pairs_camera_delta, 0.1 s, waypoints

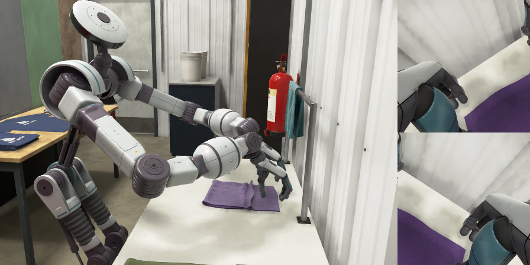R 310 260 1492, -2 96 27, 99 5 -12, 54, tips 21 21 153, 30 95 154, 6 95 154. L 334 209 1688, -3 96 26, -99 -6 12, 54, tips 21 -21 153, 30 -95 155, 6 -95 155. Base. Camera 1502, 0 -97 -26

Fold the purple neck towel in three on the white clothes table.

R: position x=+4 y=+0 z=-1 rotation rx=-0.2 ry=+0.3 rz=-0.7 grip=+1 thumb thumb_x=+0 thumb_y=+1 thumb_z=+0 index index_x=+0 index_y=+0 index_z=+0 middle middle_x=+0 middle_y=+0 middle_z=+0 | L: position x=+4 y=+0 z=+1 rotation rx=-0.2 ry=+0.1 rz=-0.6 grip=-1 thumb thumb_x=+0 thumb_y=+0 thumb_z=+0 index index_x=+0 index_y=+0 index_z=+0 middle middle_x=+0 middle_y=+0 middle_z=+0 | base forward=+0 left=+0 turn_left=+0.0
